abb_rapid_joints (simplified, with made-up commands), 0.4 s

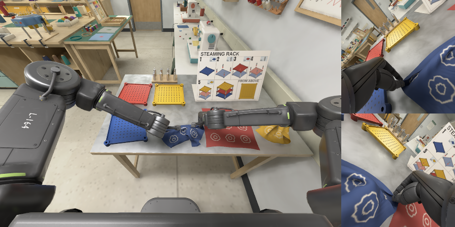R joints 88 46 -117 118 33 -61 94, 496 -156 35, 0 0 -100, 100 1 0, 0, tips 11 32 105, 14 44 106, 5 38 53, -8 36 47, -18 35 43. L joints 97 19 -127 116 45 -74 125, 462 53 36, -1 0 -100, -98 -21 1, 0, tips 13 -33 105, 14 -44 106, 5 -38 52, -9 -36 47, -18 -35 43. Torso joints 700. Base. Head 0 50. Camera 131 -1 565, 64 0 -77, 0 -100 0
T_ROB_R: MoveAbsJ [88.3,46.3,-117.3,117.5,33.0,-61.4,93.9], v10, fine, tool0;
T_ROB_R: g_MoveTo 0.0;
T_ROB_R: Set_thumb [11.2,31.6,105.1];
T_ROB_R: Set_index [13.8,43.6,105.5];
T_ROB_R: Set_middle [5.1,38.1,52.6];
T_ROB_R: Set_ring [-8.4,36.1,47.1];
T_ROB_R: Set_little [-18.0,34.8,42.6];
T_ROB_L: MoveAbsJ [97.4,18.7,-126.7,115.9,45.2,-73.8,125.2], v10, fine, tool0;
T_ROB_L: g_MoveTo 0.0;
T_ROB_L: Set_thumb [12.9,-32.9,104.9];
T_ROB_L: Set_index [13.9,-43.7,105.6];
T_ROB_L: Set_middle [5.1,-38.0,52.4];
T_ROB_L: Set_ring [-8.9,-35.9,47.2];
T_ROB_L: Set_little [-18.3,-34.7,42.9];
Set_torso [699.8];
Set_base [0.0,0.0,0.0];
Set_head [0.1,50.1];

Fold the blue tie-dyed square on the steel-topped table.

T_ROB_R: MoveAbsJ [88.5,46.4,-117.2,117.6,33.4,-61.5,93.7], v10, fine, tool0;
T_ROB_R: g_MoveTo 0.4;
T_ROB_R: Set_thumb [13.9,47.9,99.4];
T_ROB_R: Set_index [17.2,28.2,98.8];
T_ROB_R: Set_middle [5.1,38.1,52.5];
T_ROB_R: Set_ring [-8.5,35.7,46.6];
T_ROB_R: Set_little [-17.4,34.0,43.2];
T_ROB_L: g_MoveTo 0.3;
T_ROB_L: Set_thumb [14.3,-47.4,99.1];
T_ROB_L: Set_index [17.1,-29.2,99.6];
T_ROB_L: Set_middle [5.1,-37.5,52.7];
T_ROB_L: Set_ring [-9.1,-36.2,47.1];
T_ROB_L: Set_little [-17.7,-34.0,43.5];
Set_base [-0.1,0.0,0.0];
